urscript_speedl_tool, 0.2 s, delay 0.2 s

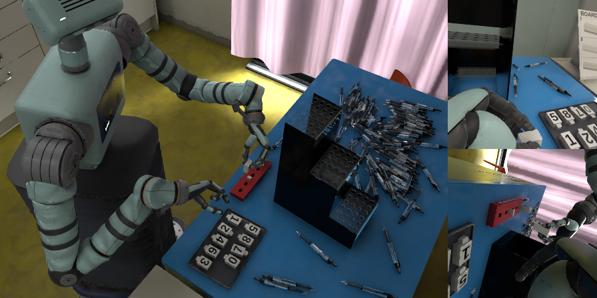R -10 971 629, 78 50 -38, 45 -1 89, 13, tips 13 21 104, 13 58 105, 5 36 62. L 66 961 767, -48 64 -60, -83 -11 54, 9, tips 13 -28 104, 18 -50 105, 3 -50 105. Base. Camera 1081, -1 76 65, 100 1 0

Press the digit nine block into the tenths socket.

speedl(in_tool([0.017, -0.151, 0.096, 0.12, 0.47, 0.11]), a=5) # right
rq_move(207) # right
set_thumb([0.000, 0.000, 0.000]) # right
set_index([0.000, 0.000, 0.000]) # right
set_middle([0.000, 0.000, 0.000]) # right
speedl(in_tool([-0.024, 0.003, 0.024, 0.02, 0.01, 0.07]), a=5) # left
rq_move(255) # left
set_thumb([0.000, 0.000, 0.000]) # left
set_index([0.000, 0.000, 0.000]) # left
set_middle([0.000, 0.000, 0.000]) # left
set_base([0.000, 0.000, 0.00])
